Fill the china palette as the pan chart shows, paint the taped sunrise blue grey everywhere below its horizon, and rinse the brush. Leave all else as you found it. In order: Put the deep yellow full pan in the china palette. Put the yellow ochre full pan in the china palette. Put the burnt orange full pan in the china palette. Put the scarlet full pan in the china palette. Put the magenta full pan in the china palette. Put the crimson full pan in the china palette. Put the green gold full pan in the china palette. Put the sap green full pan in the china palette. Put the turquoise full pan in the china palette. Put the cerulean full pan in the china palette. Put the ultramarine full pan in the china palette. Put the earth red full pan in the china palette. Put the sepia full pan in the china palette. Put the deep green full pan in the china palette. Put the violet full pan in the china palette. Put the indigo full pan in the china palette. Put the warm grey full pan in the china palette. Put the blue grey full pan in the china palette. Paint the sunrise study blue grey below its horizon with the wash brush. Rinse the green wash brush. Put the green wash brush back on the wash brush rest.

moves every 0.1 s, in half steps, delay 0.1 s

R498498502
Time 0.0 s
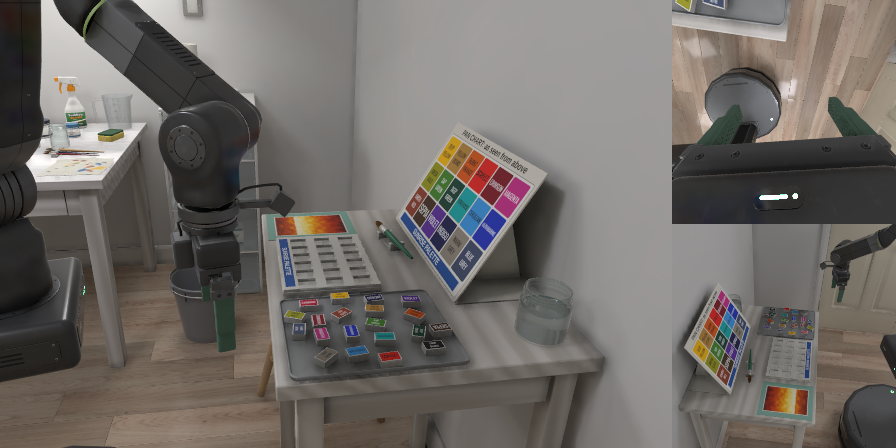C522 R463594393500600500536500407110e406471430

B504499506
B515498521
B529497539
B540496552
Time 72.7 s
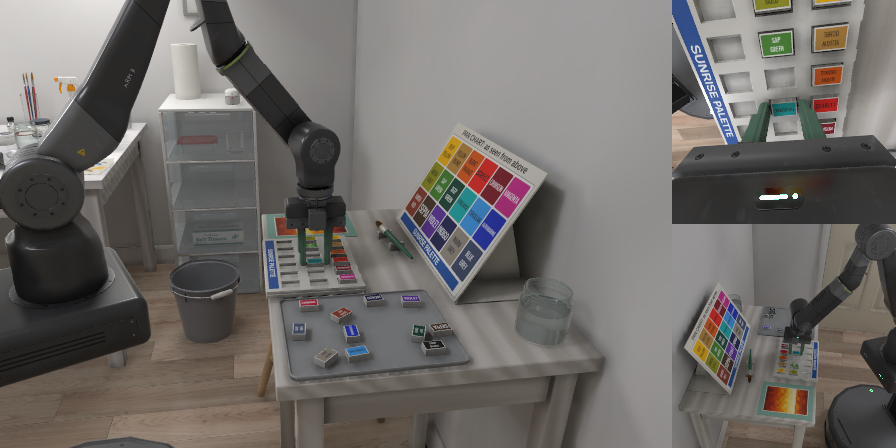C522 R491616483500600500599500514029e439480478

R507458467500528500500
R511470449500534500500
R515486437500536500500
R518496430500538500500
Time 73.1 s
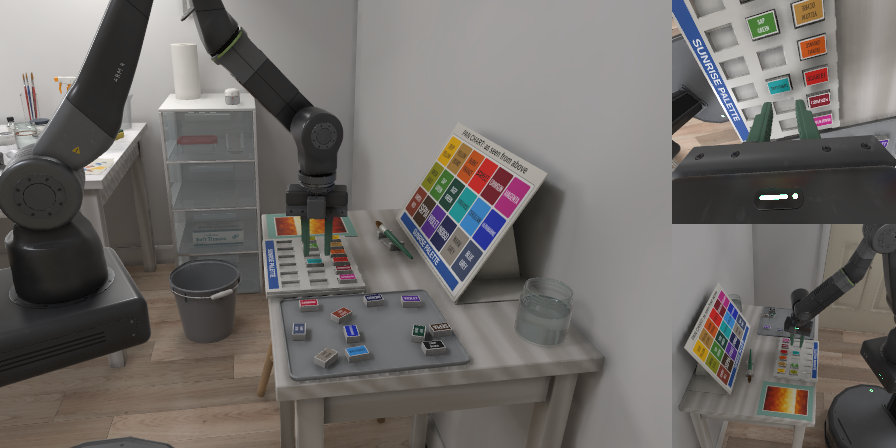C522 R493609475500600500600500493028e437477472

R518500430500538500500
R515500431500536500500
R515498431500536500500
R515498431498536500500
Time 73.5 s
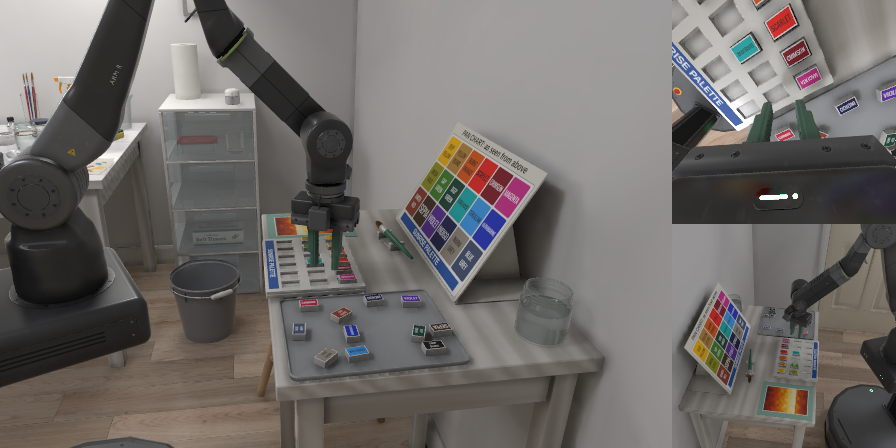C522 R497609460500600501594500466028e440478464

R516498429498536500500
R515498431500536500500
R515498431500538500500
R515500431498538500500
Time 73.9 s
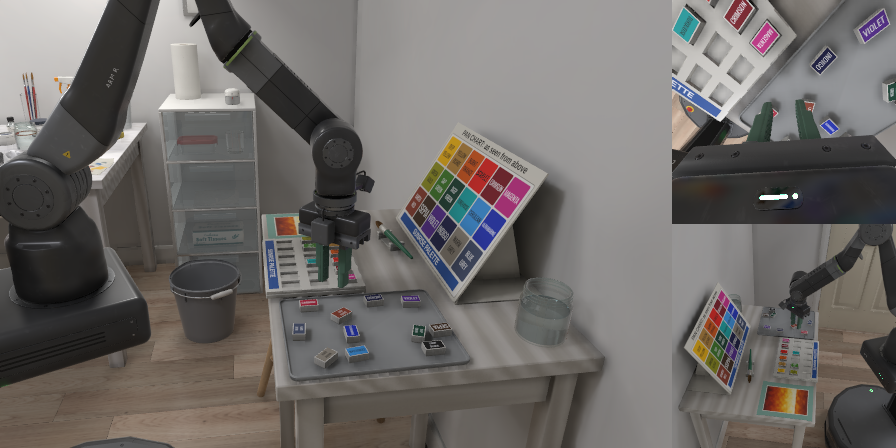C522 R501609445500600501581501442028e443480457

R515500431498536498500
R515498431500536498500
R515498431500536500500
R515498431500536500500
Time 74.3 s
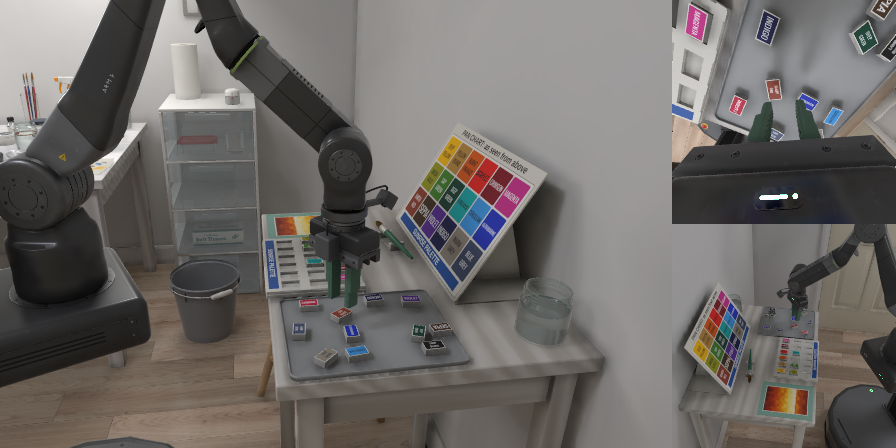C522 R505609430500600501562500422028e446482449

R515500431498536500500
R515506435498536500500
R514514443500534500500
R509518465500526500500
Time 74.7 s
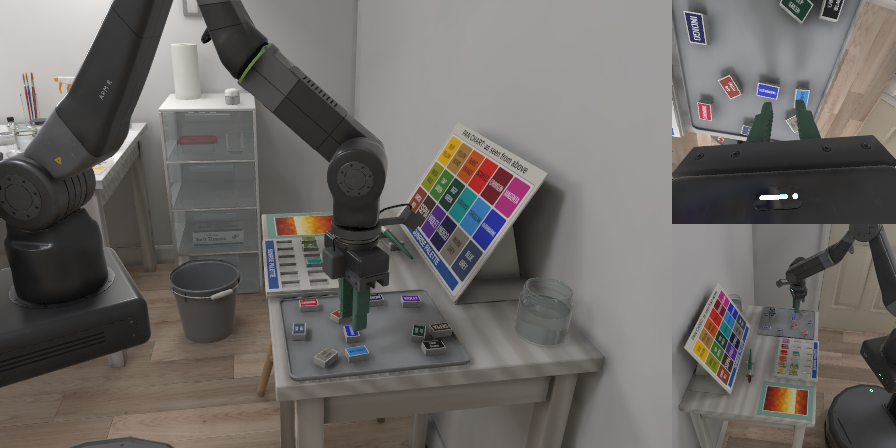C522 R508611416500600500539500408028e450486442

R502518484498516500500
R499510496
R498504500500502500500
hold
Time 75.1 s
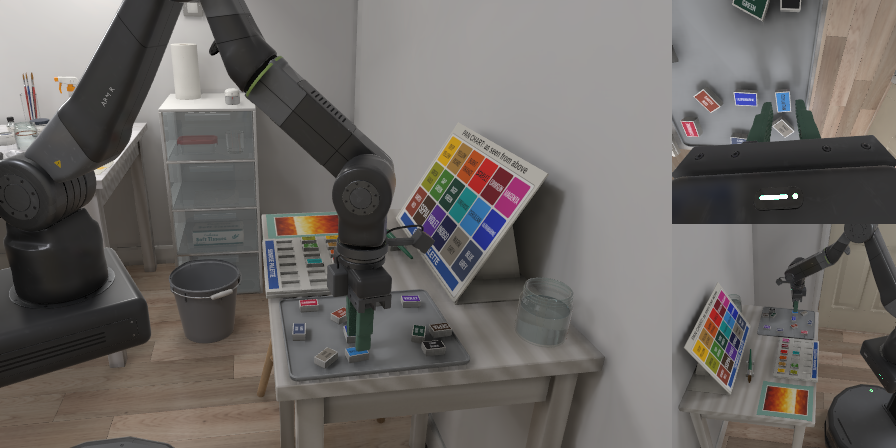C522 R509614413500600500530500405028e452487440

hold
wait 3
R496496501
hold
R498498502
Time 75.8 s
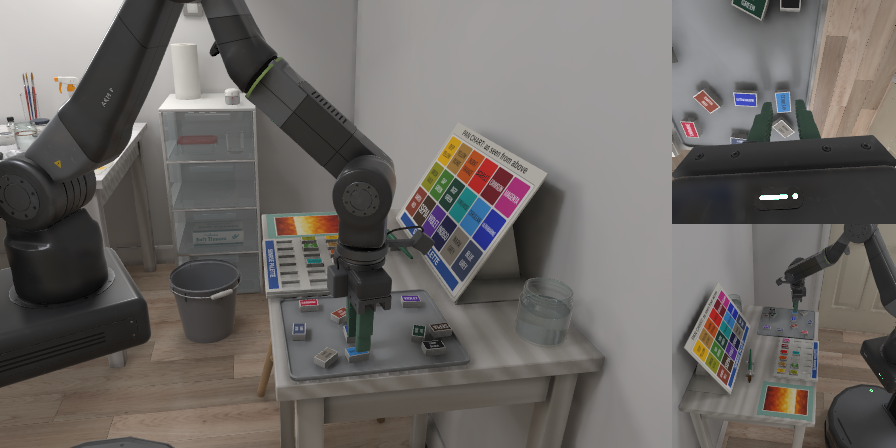C522 R509614413500600500530500404028e452487440

hold
hold
R498502502
R498508502
R498518502
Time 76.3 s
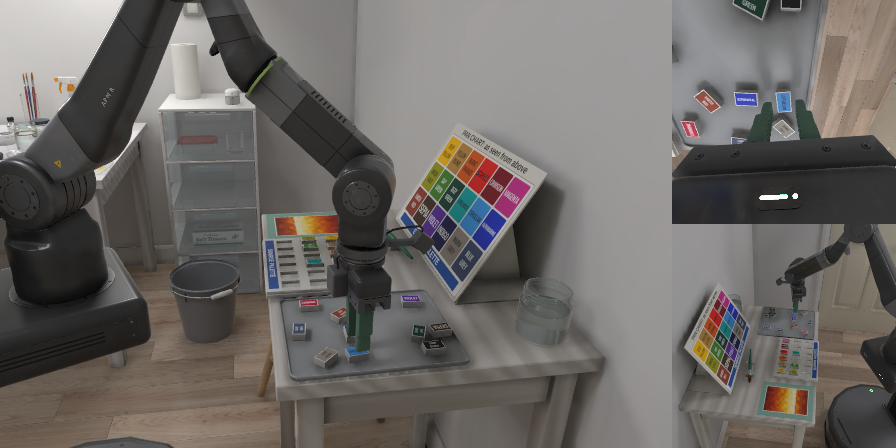C522 R509614413500600500530500404028e453488440

R498522500500500498500
R498518500
R498512500
hold
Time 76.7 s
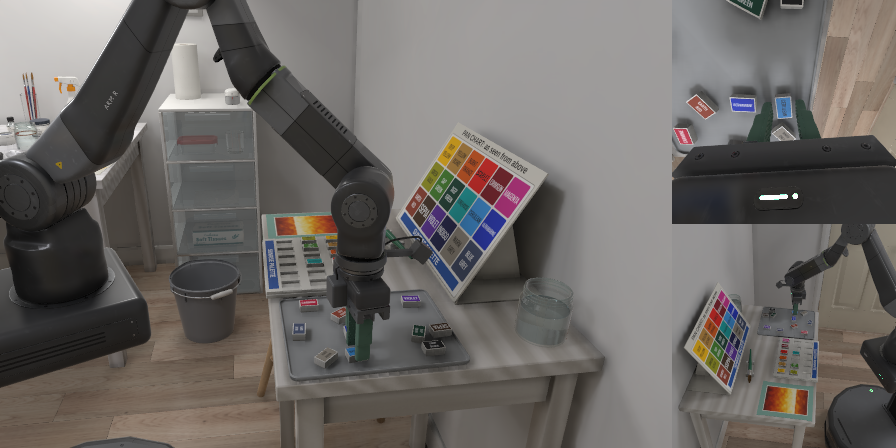C522 R509619413500600500530500404028e455490440

hold
R498498502500500500487
hold
hold
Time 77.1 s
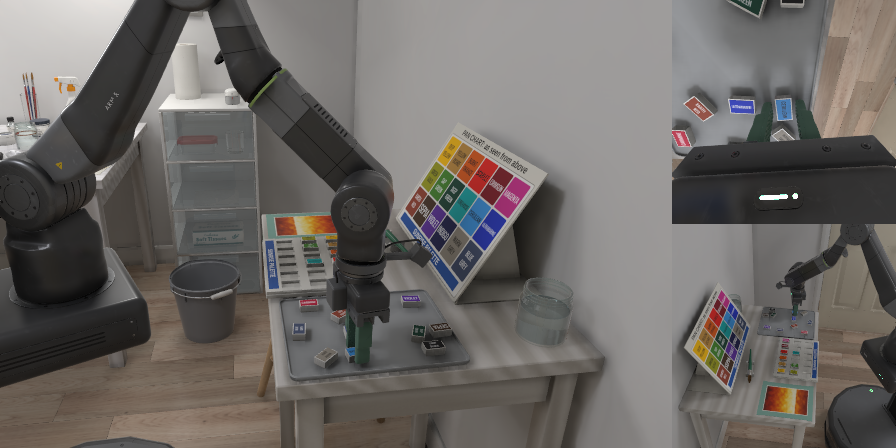C522 R509619413500600500530500404023e455490440

hold
R498496500
R498484500
R495470503500500500496
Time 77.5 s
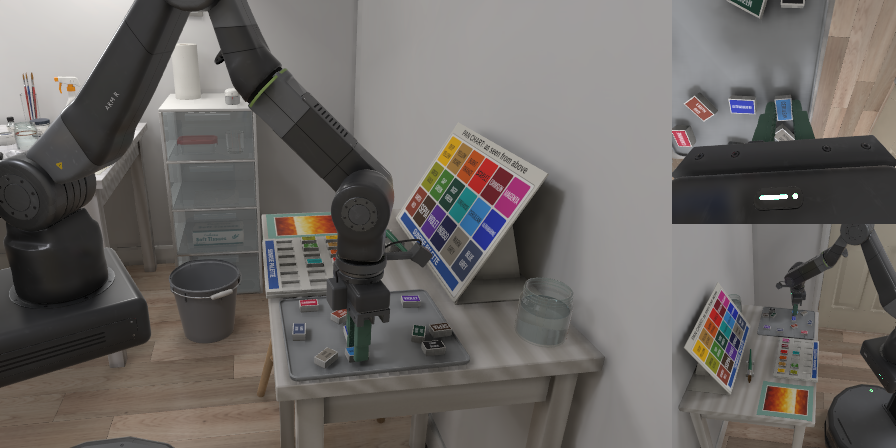C522 R509618413500600500530500404019e454489440

R490456527500502500500
R483452552500506500500
R477468580500506500500
R473488593500506500500
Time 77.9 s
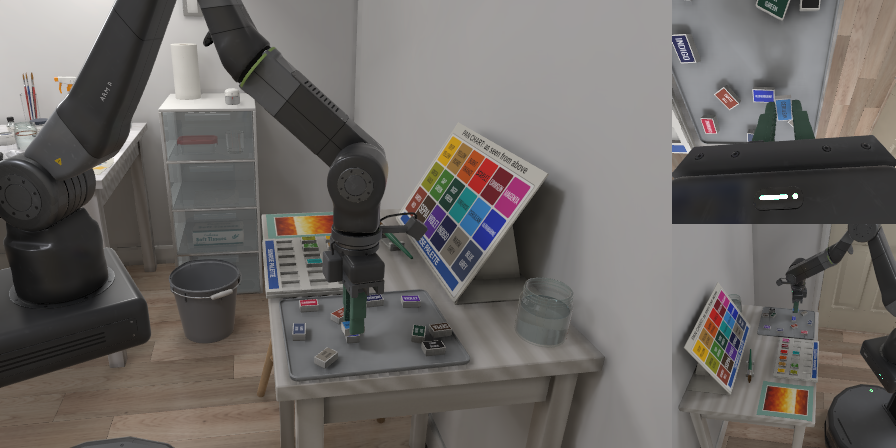C522 R507610423500600500527500404019e448483446

R472498601500506500500
R470498601500506500500
R470500601500506500500
R470498601502506500500
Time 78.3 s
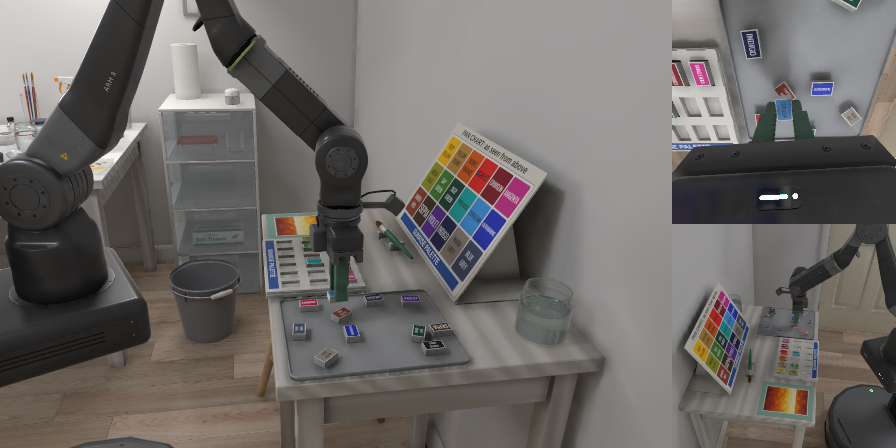C522 R501610444500600499522499402019e443480458

R470498601502506500500
R470500601502508500500
R473502597500506500500
R474504589500506500500
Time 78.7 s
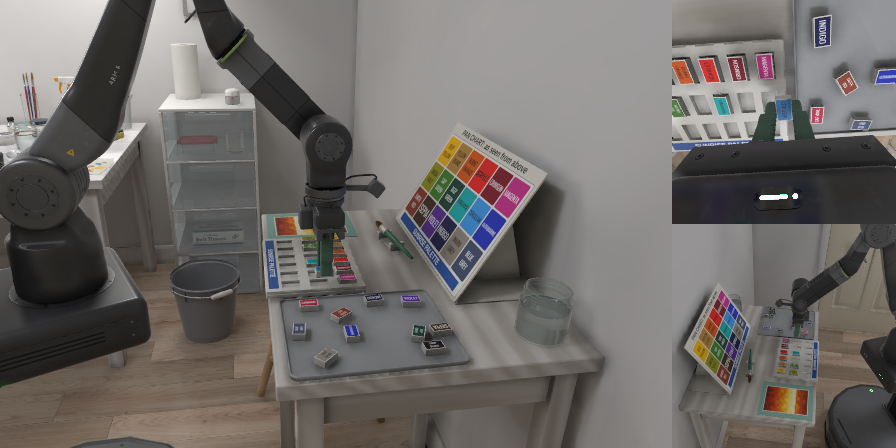C522 R495610466500600499517499402019e439478468

R481512562
R489520533502502500500
R494514511
hold
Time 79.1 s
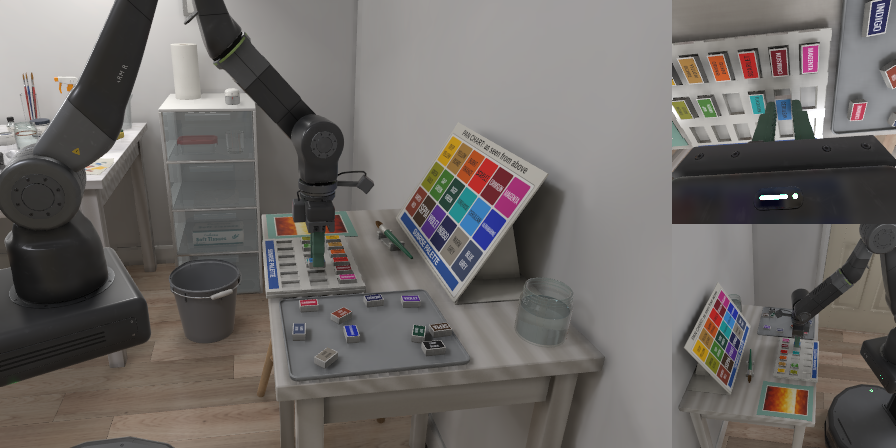C522 R493613475500600500515500401019e439479473

hold
hold
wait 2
R498500498
hold
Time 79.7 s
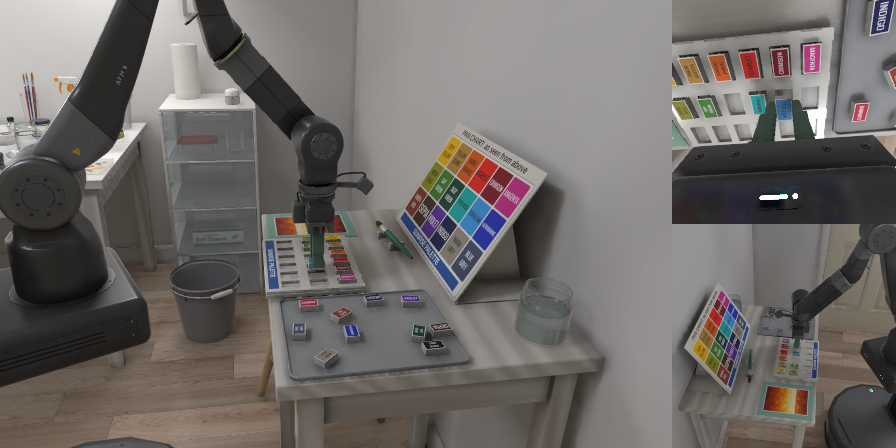C522 R493613475500600500515500401019e439479473

hold
hold
R500504500
R500510500
R500516500
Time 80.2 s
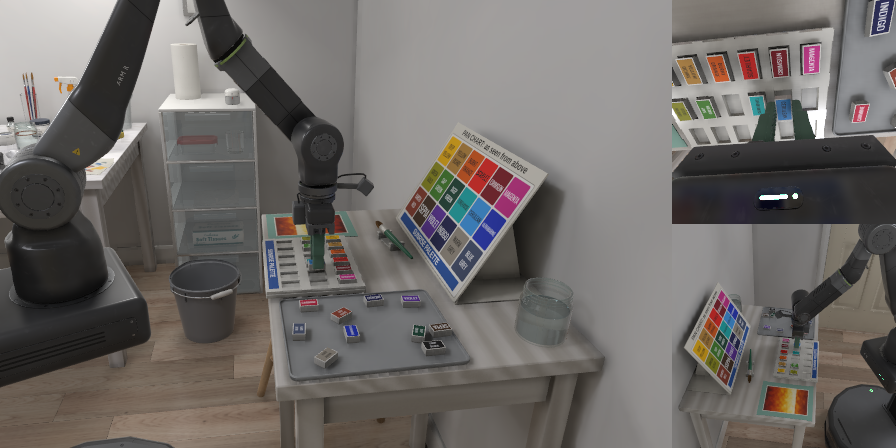C522 R493615474500600500515500401019e440480474

R500516500
R500514500
R498510500500500498510
R498506500500500498506
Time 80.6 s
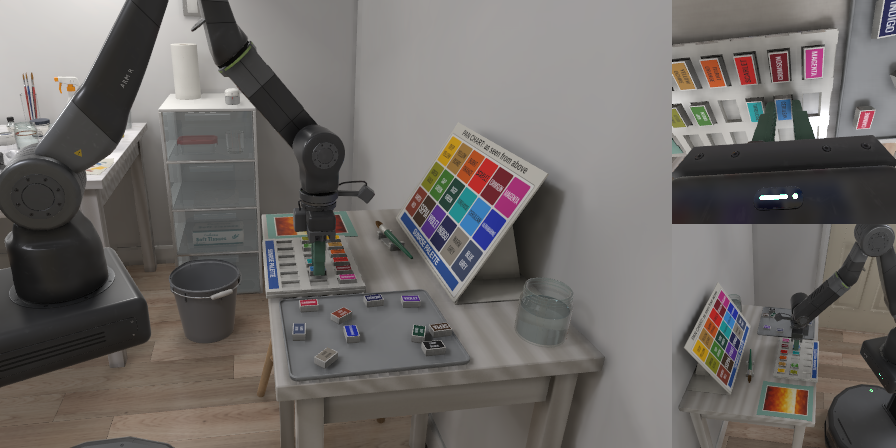C522 R493618474500600500515500401019e442481474

hold
hold
hold
hold
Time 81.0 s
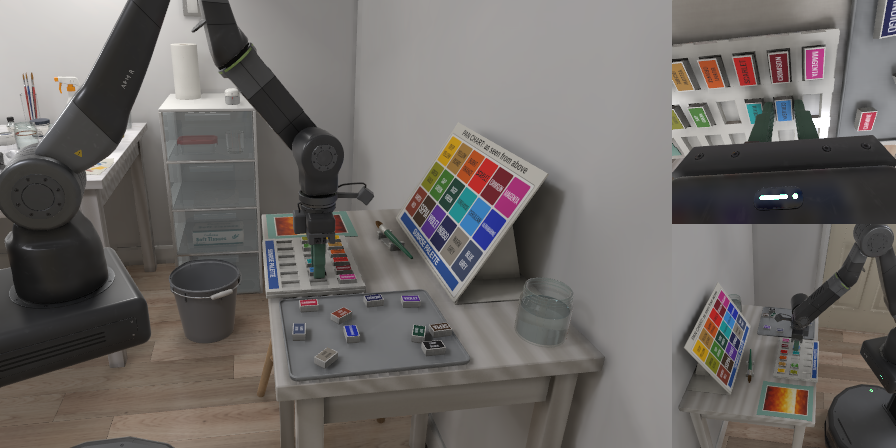C522 R493618475500600500515500401025e443482474

R498496500
R498484498
R499470494500500500514
R506458473
R515456448
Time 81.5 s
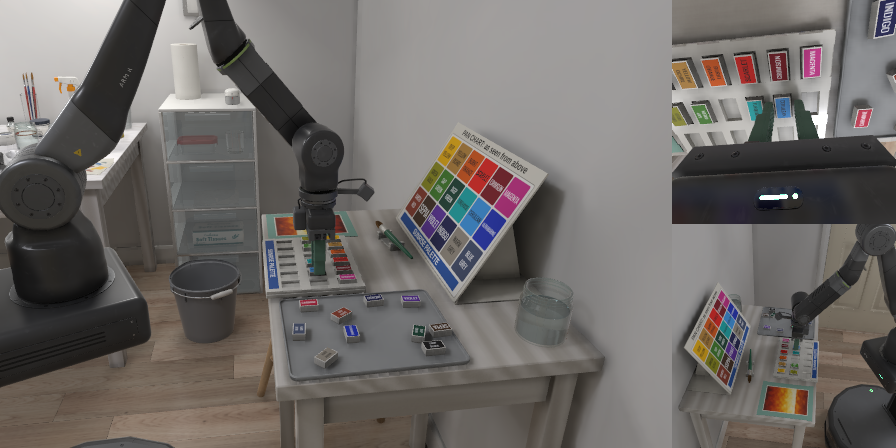C522 R493614473500600500515500401025e439479472

R521470422
R525488408
R527498403
R527500403
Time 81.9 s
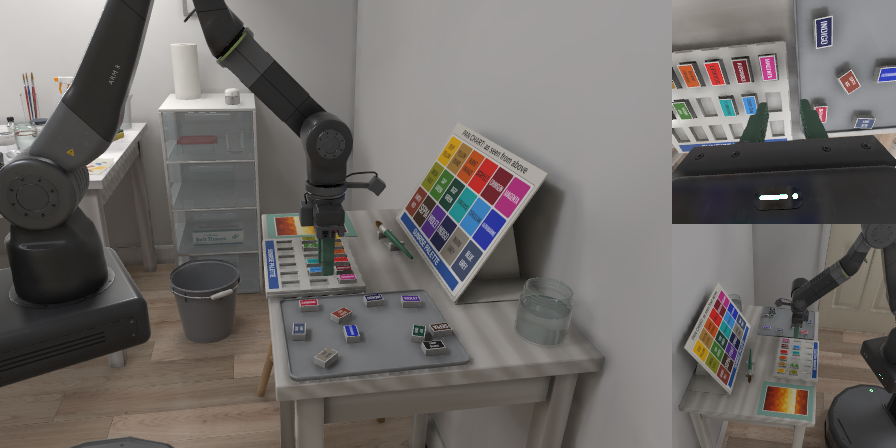C522 R498609457500600501515500401039e441479462

R527498403
R527500403
R525504407
R523510418
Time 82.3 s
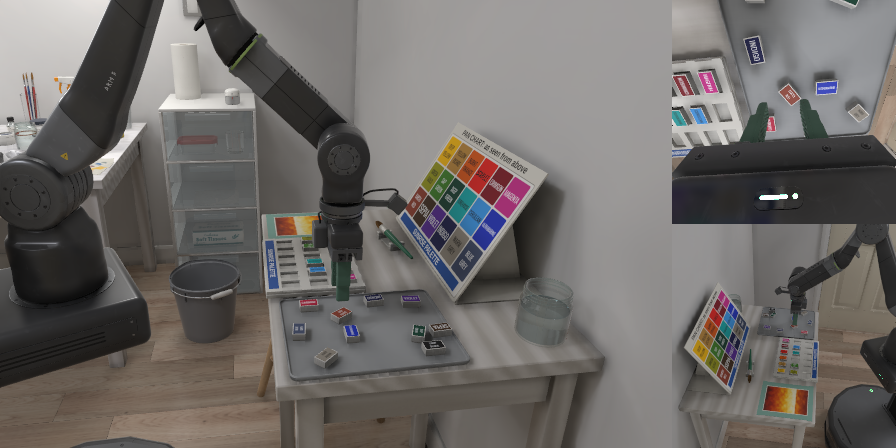C522 R505610436500600501515501401039e446482451

R514518445
R507522475
R501514494
R498504500
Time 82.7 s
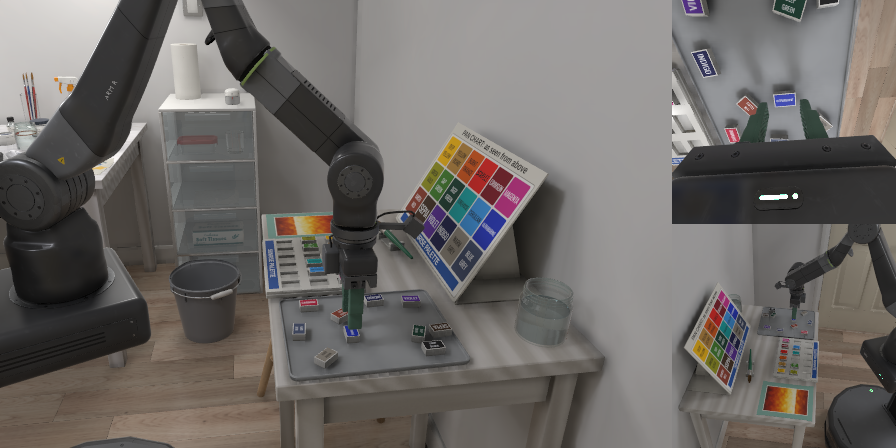C522 R508614426500600500515500401039e450485447

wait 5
R498498502
hold
hold
hold
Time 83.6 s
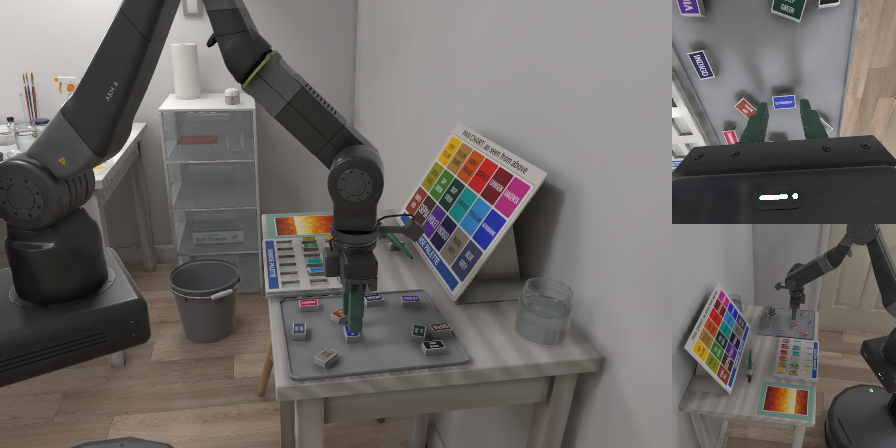C522 R508614426500600500515500401039e450485448

R498502500
R498508500
R498518500
R498522502
R498518502
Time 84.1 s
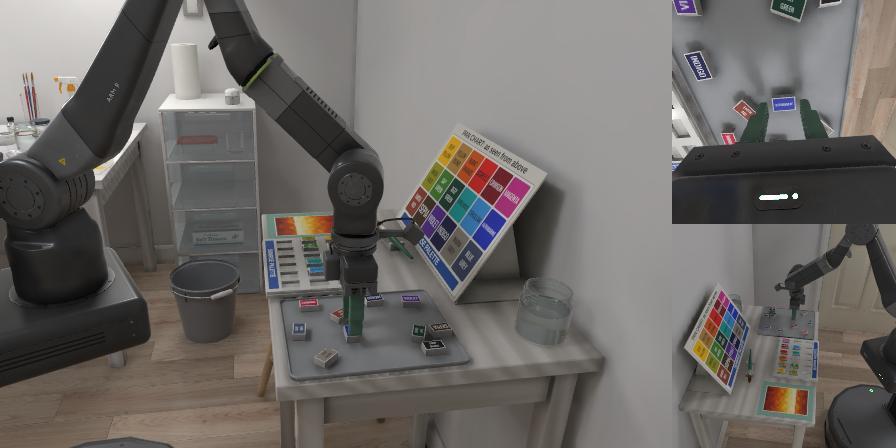C522 R508617426500600500515500401039e453487447

R498512502
hold
hold
R498498500500500500487
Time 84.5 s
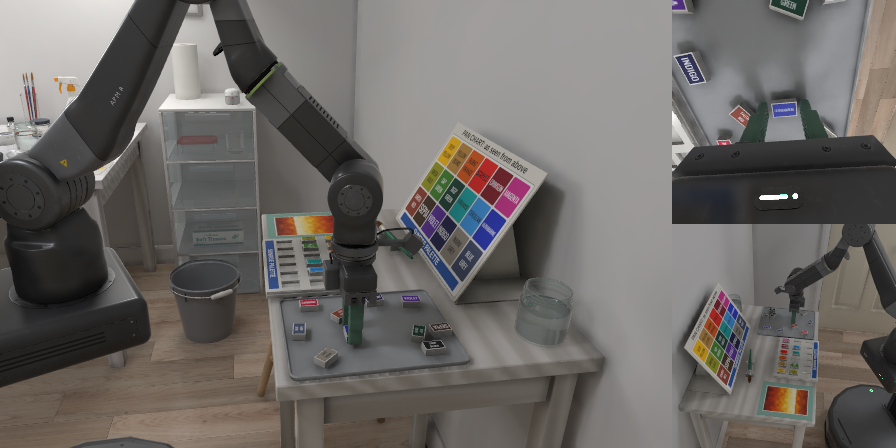C522 R508619426500600500515500401039e454488447

hold
hold
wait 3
R498496500
R498484500500498500496
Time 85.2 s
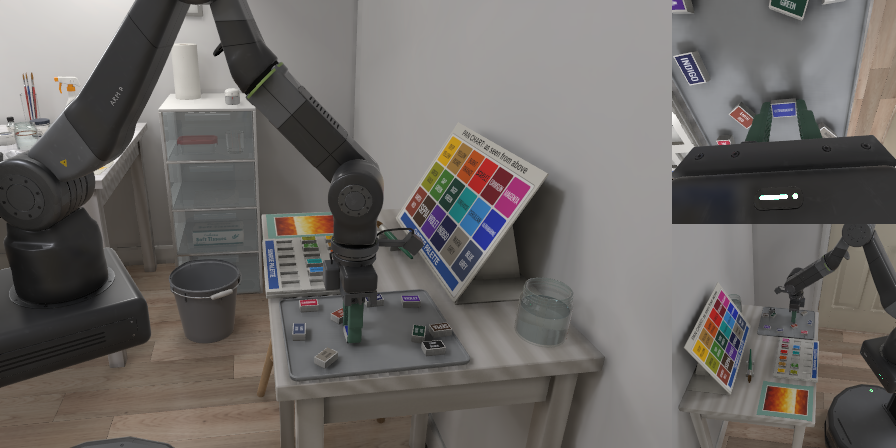C522 R508619426500600500515500401030e454488447

R496470501500496500500
R495464505500484500500
R495464509500472500500
R491472519500466500500
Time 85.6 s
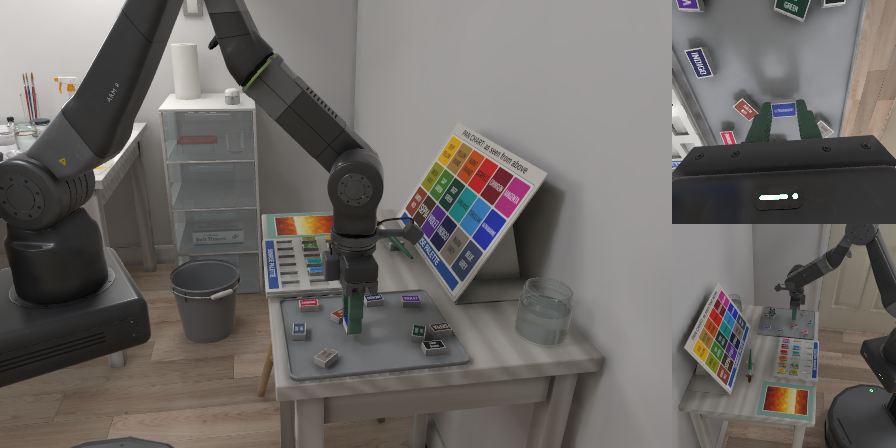C522 R507613426500600500524500403030e450484448

R488478529500464500500
R487488535500462500500
R487494537500462500500
R485498538500462500500
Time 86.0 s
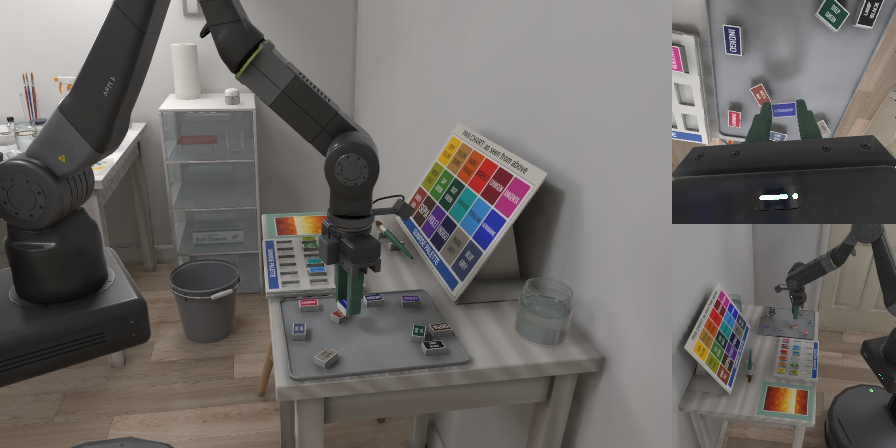C522 R505610432500600500549500413030e446482452

R485498538500464498500
R485500538500464498500
R485500538500462500500
R485498538500462500500
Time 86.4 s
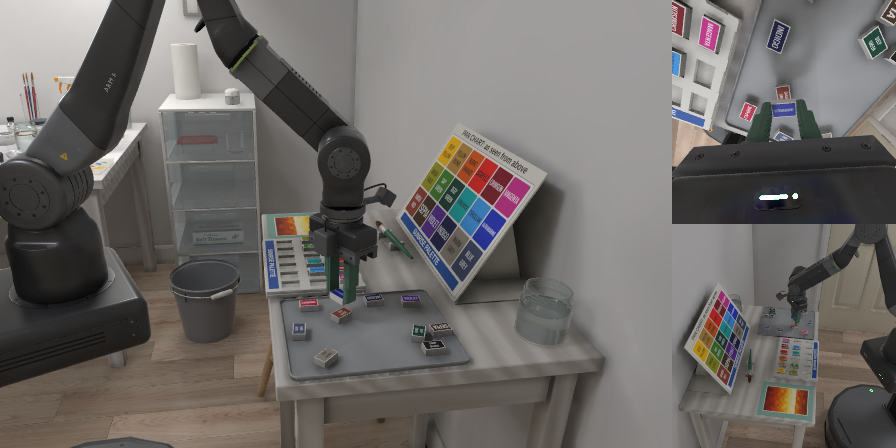C522 R503610440500600500571500429030e444480456

R485498538500464500500
R485498538500464500500
R485498536500462500500
R485498536500462500500
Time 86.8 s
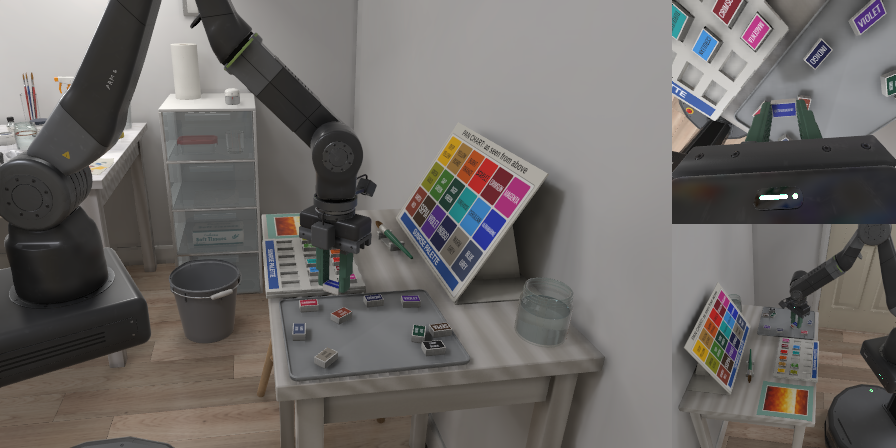C522 R500610448500600500587500451030e442479460

R485498538500464500500
R487498539500464500500
R485498538500462500500
R485500536502462500500
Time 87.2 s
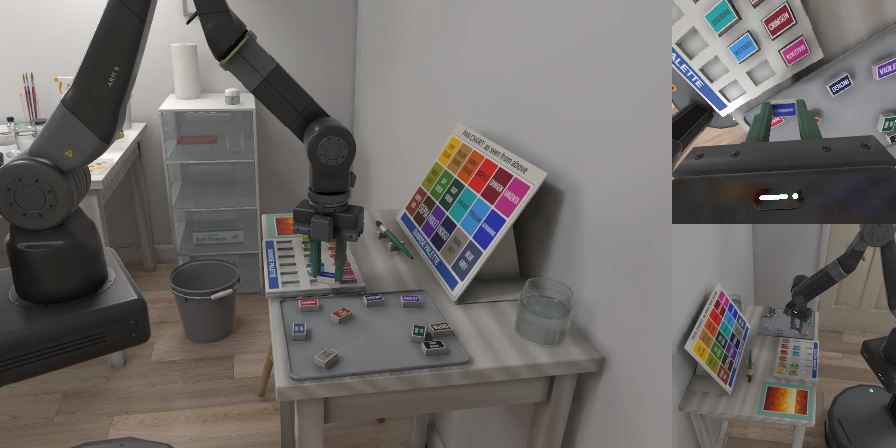C522 R497610456500600500597500477030e440478464

R485502536502464500500
R487508535500464500500
R488512531500466498500
R491514519500474498500
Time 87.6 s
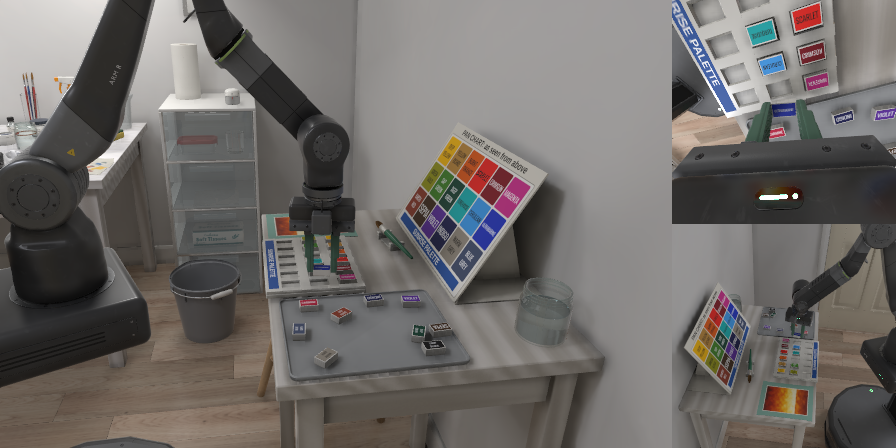C522 R495611464500600500600500505030e439478468

R495512507500484500500
hold
R498500500500498500500
hold
